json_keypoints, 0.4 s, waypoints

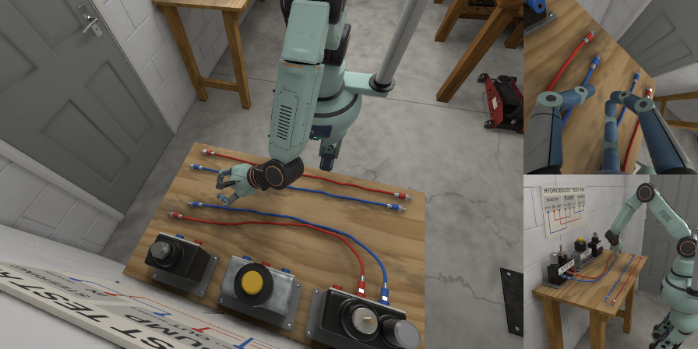R 463 -210 980, 1 -76 -65, -98 -14 14, 18, tips 0 -34 146, 7 4 147, -8 4 147. Base. Camera 740 57 1631, -46 -22 -86, -29 95 -8
{"arm": {"points": [461.3, -119.1, 1057.5, 481.8, -207.9, 977.1, 444.4, -213.1, 982.3], "thumb": [0.0, -34.2, 146.1], "index": [7.2, 3.6, 147.2], "middle": [-7.7, 4.4, 147.1]}, "base": [0.0, 0.0, 0.000]}

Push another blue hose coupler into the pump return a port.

{"arm": {"points": [500.1, -171.8, 1016.7, 512.8, -262.8, 937.3, 475.6, -264.5, 942.1], "thumb": [0.0, -34.7, 145.9], "index": [6.7, 3.7, 147.0], "middle": [-7.1, 4.5, 146.6]}, "base": [0.0, -0.2, 0.000]}
